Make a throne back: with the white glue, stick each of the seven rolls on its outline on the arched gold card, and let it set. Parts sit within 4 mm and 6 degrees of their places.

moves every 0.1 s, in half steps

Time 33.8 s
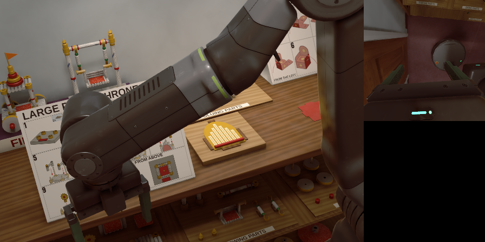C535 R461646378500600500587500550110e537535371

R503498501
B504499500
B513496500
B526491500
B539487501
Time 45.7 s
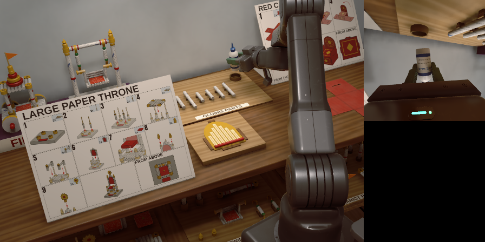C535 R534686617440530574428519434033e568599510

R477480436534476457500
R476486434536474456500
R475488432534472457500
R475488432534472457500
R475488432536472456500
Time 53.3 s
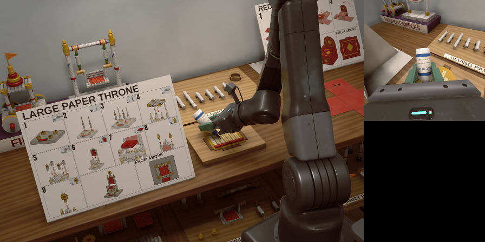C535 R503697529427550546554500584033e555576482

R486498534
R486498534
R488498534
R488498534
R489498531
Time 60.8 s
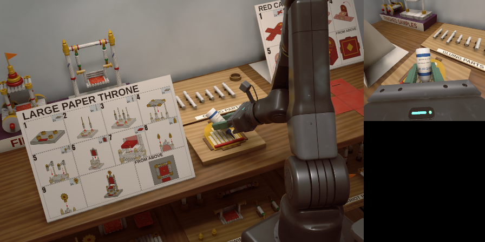C535 R514697527426550546553500585033e561575481

R506492485
R507488496
R513494502
R516500505
R512506504
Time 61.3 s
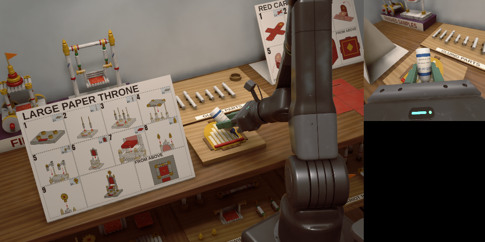C535 R517695527426550546553500585033e563574479

R505508503
R497504505
R494500513
R491498522
R489500529
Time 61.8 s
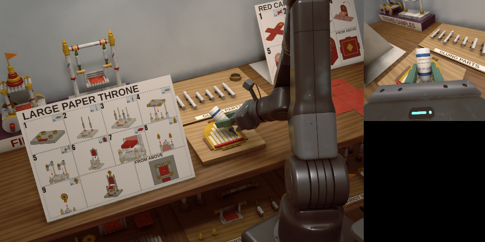C535 R516696531426550546553500585033e563575482

R487498532
R487498532
R490498527
R492498522
R496492512
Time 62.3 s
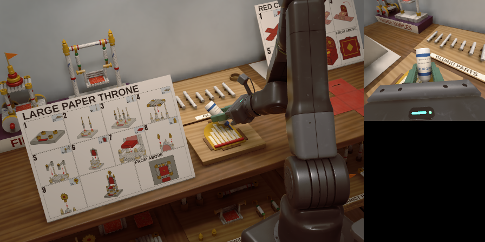C535 R513696539426550546553500585033e560577484

R499488503
R499486498
R499486498
hold
hold
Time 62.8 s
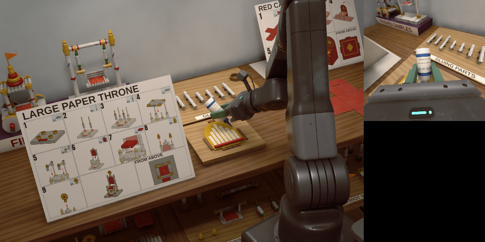C535 R513694539426550546553500585033e560575481

hold
R499484498
R500468500498502501500
R503454509492508507500
R508450523482516516500
R510462537472522524500
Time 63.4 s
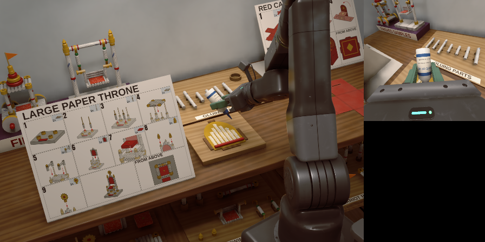C535 R514685542426549547558509581033e560571474

R512478549464528531500
R513488552461532534500
R515490552461532534500
R515490552461532534500
R514492554461534534500
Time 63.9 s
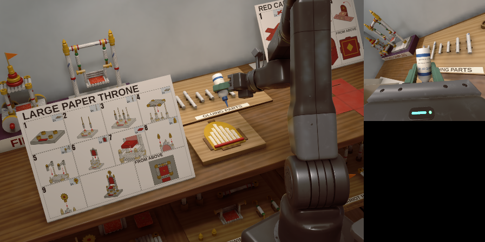C535 R518681556426544551567554551033e562574479

R514492554461534534500
R515492552459532535500
R515494552460532537500
R515494552461532536500
R515496552461530536500
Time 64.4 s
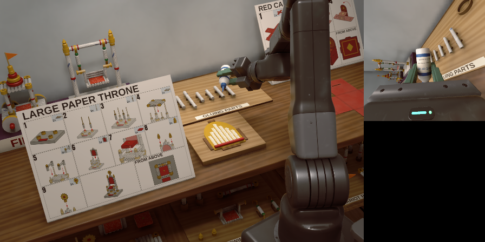C535 R522680571429541557552585504033e563577485

R513494552462530538500
R514496554462530538500
R516498554462530538500
R517500551463530540500
R515498552463530540500
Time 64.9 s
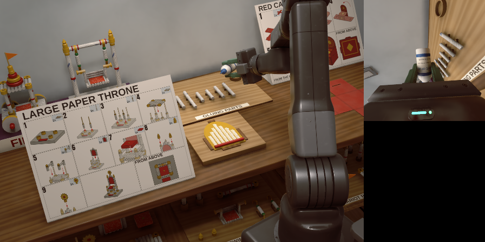C535 R526680586432538563515591461033e565582492

R515500552463528540500
R513500551463528542500
R515502550463528542500
R515504552465528541500
R515504552466528543500
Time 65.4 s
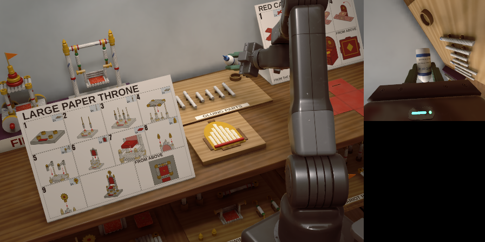C535 R530681602435535567469569434033e566588500

R515504552466528543500
R515504552466528543500
R515506552466528543500
R515508550465528541500
R514512548467526540500
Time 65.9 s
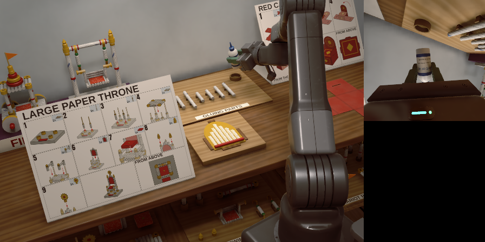C535 R534683616440533573431525432033e567596508

R511528539473522534500
R510542528481518525500
R504538513490510514500
R503528503
R501514497
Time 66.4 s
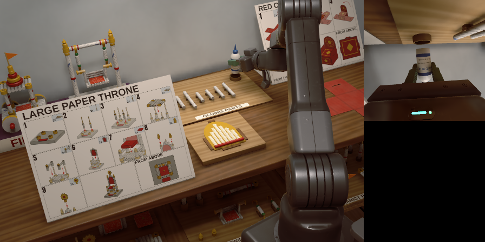C535 R536693623443533575421500439033e568604514

hold
R499498496
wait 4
R499496496
hold
hold
hold
R499504498
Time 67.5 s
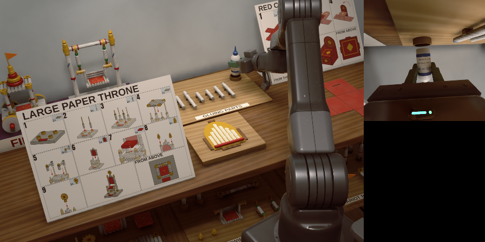C535 R536693623443533575421500439033e568604515

R499512498
R499516498
R499516498
R499516498
R499514498
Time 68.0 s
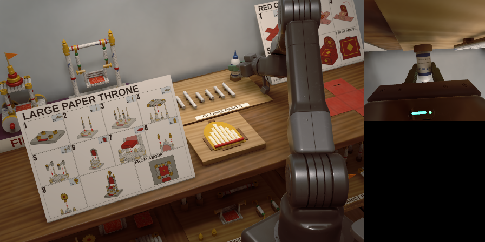C535 R536698623443533575421500439033e568607517

hold
hold
hold
R499498496498500501515
hold
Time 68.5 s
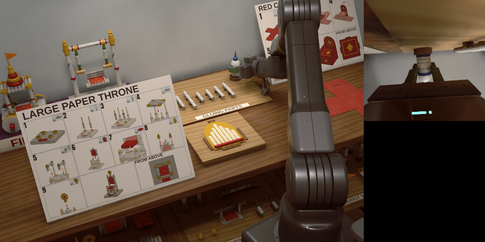C535 R536699623443533575421499439033e568608517

hold
R499498498
hold
hold
R504494492
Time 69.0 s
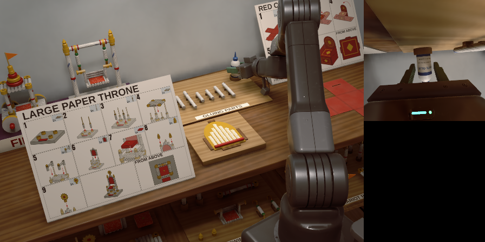C535 R536699623443533575421499439048e568608517

R512486479
R524476465
R534466451
R536466450
R529474461
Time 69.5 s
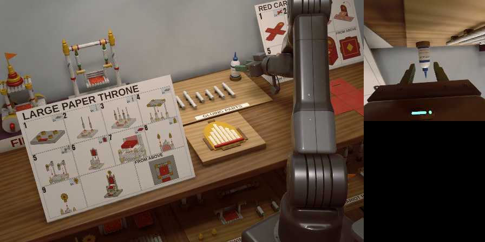C535 R544692613443533575420500439048e572599510

R515486476
R507492489
hold
hold
hold
R494498496503496497474
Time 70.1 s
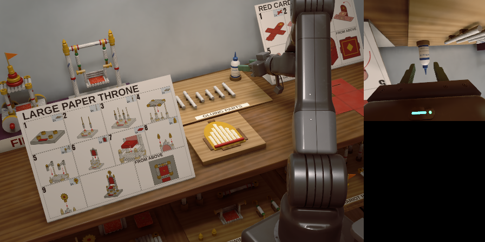C535 R545691611442533575421500439048e573597508

R489498493506488492500
R484496489508478487500
R478496484511472482500
R472494480513462477500
R467494477516454472500
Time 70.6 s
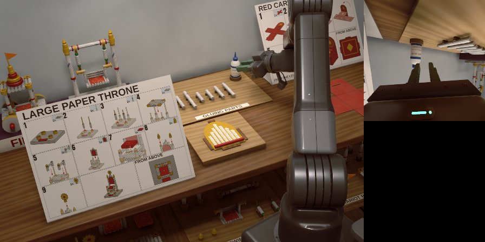C535 R540690608430537561441519421022e572598509

R466496475517452469500
R466496473516450467500
R467496471516450467500
R468496473517450469500
R468496475517450469500
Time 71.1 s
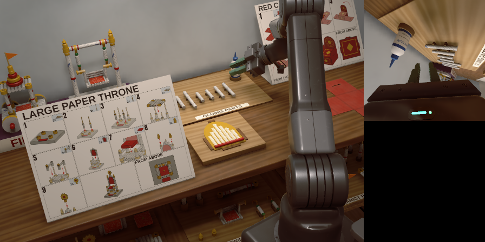C535 R531690601421552532492543410022e567598510

R470496474517450469500
R472496473517450469500
R473498475516450467500
R473498475516450467500
R473498475519450468500
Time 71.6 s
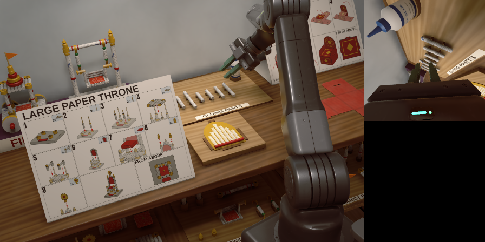C535 R524690595431572506546551427022e559599510

R475496477519450468500
R475496477517450469500
R475496477516450467500
R478498478516450467500
R478498480517450469500
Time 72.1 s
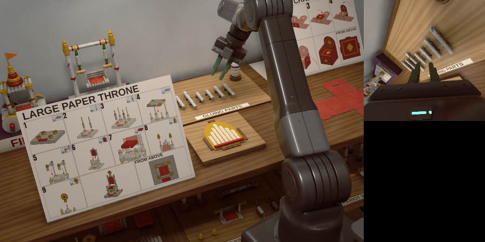C535 R517689589457590492586539468022e547598508

R479500482517452469500
R478502486515454470500
R482508489516456472500
R486518496515458474500
R487524500513460475500
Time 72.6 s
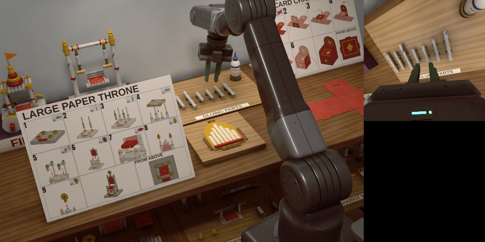C535 R513692587485599494598515512022e536598505

R490534508513466477500
R491538511513470481500
R495534510508478487500
R497524509506486492500
R499512504
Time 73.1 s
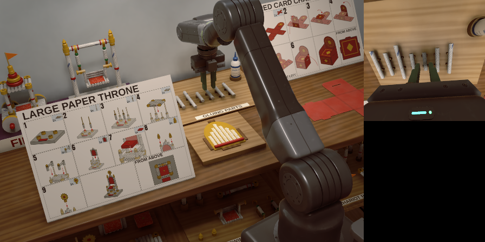C535 R511701590500600500594500534022e529603507

hold
R501498497500500500500
hold
R499500498
R499510498
R501522497
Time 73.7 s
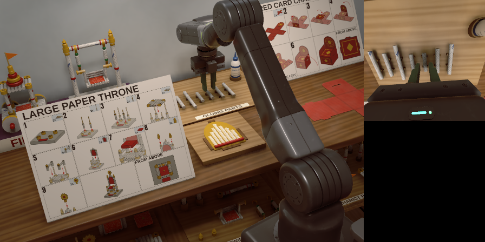C535 R511702590500600500594500534022e529604508

R503526497
R503524497499498498500
R501514497
hold
hold
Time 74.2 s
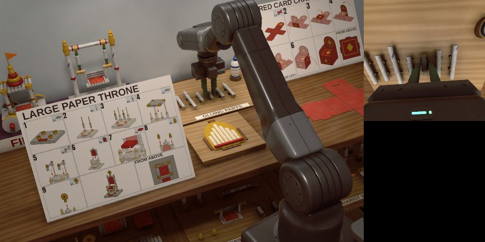C535 R511707590501600500594500535022e528606509

R502498499500500500487
hold
hold
R499498498
hold
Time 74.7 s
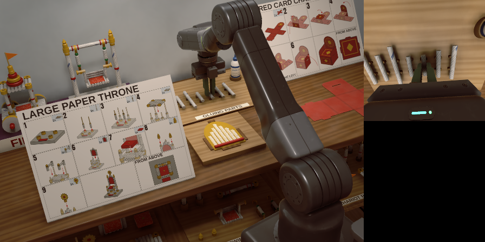C535 R511707590501600499594500535011e528606509

hold
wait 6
R501486497
R501470496
R505452484
R507444464
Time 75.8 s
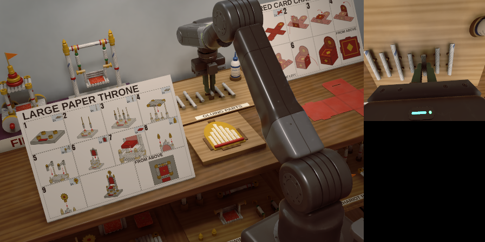C535 R512702588501600499594500535011e529603507

R514454434
R520476409
R518490397
R513494392500502500500
R504496393
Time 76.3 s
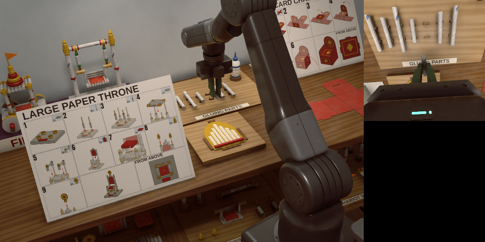C535 R516695565500600500594500535011e533585490

R498496393
R490498394
R486500395
R482504394498500501500
R480504397
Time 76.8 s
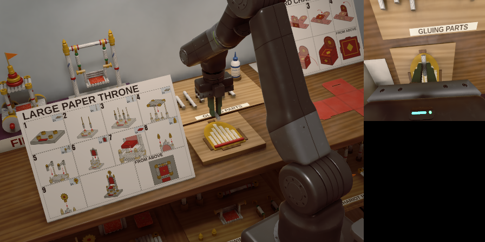C535 R513696536500600500594500534011e535574472

R482510409
R485516423
R490522451
R497522478
R500514494
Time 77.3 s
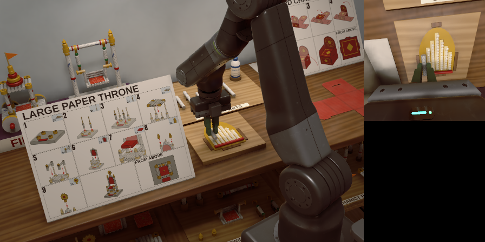C535 R510700520500600500594500534011e533572464

hold
hold
R501508497
R503516497
R503518497500502500500
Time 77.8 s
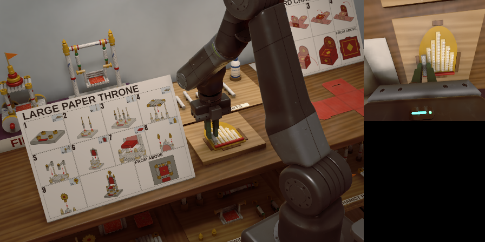C535 R510703519500600499594500534011e532572466

R503516497
R501510497
R501504497
hold
hold
R501500497500500500511
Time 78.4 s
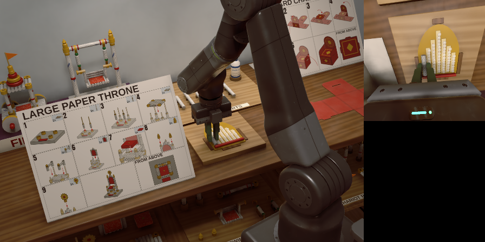C535 R510705519500600499594500533011e531573467

hold
hold
hold
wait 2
R500486500
R501472502
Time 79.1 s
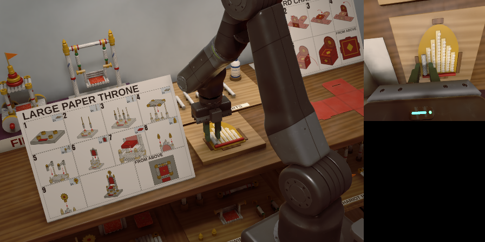C535 R510703519500600499594500533022e532573466

R501458516
R502454537
R501466567
R501484590
R500494601500498500500
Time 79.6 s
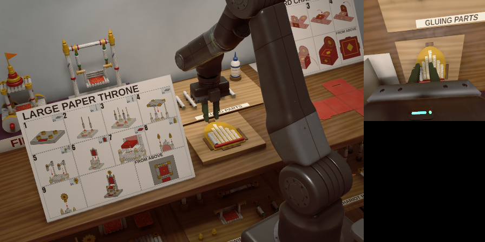C535 R510695535500600499594500533022e534574470

R500496601
R498496600
R496498601503500501500
R491500600
R486500597
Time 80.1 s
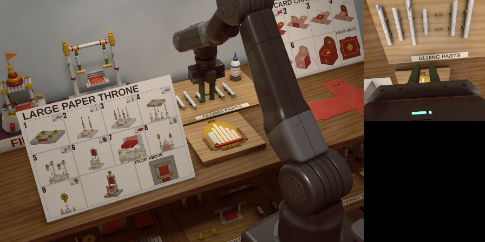C535 R508695563500600499594500534022e530584487

R480502597502500499500
R477506594
R479512583
R482516567
R489518542
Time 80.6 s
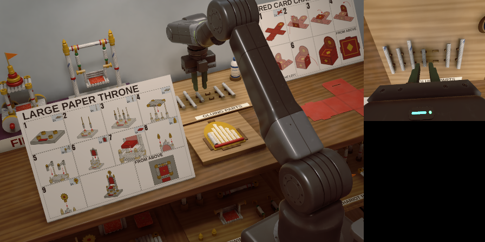C535 R503698586500600499594500534022e525601503

R494518519
R497510505
hold
hold
R501512496
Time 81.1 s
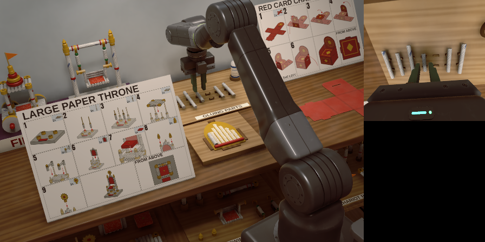C535 R502701587500600500594500534022e524604506

R503526495
R503530495
R503526495
R501516496
hold
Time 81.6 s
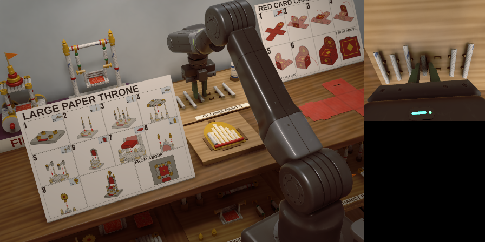C535 R503707587500600500594500534022e524606507

hold
R501498497
R501498497500500500488
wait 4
R499500498500500500497
hold
hold
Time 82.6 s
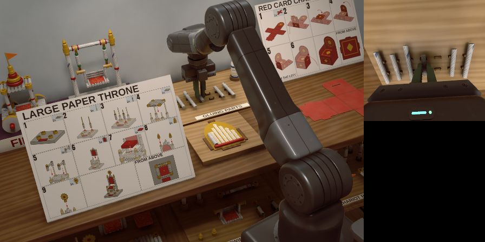C535 R503707587500600500594500534010e524606507

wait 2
R499484498
R503468495
R510450480
R518444458
R530458431
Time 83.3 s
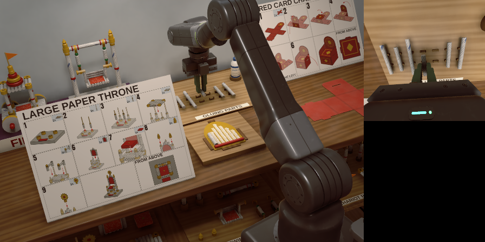C535 R505698582500600500594500534010e526598502

R539482409
R542494398
R542498398
R544500397
R544502397
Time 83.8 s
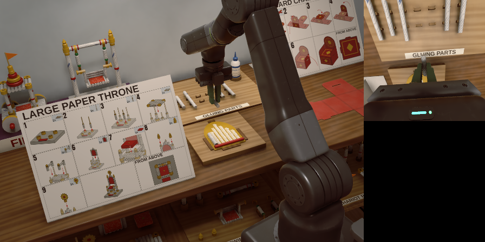C535 R516696556500600500594500534010e534581484

R542504399
R543508401498502501500
R539512409
R532514420
R523512442
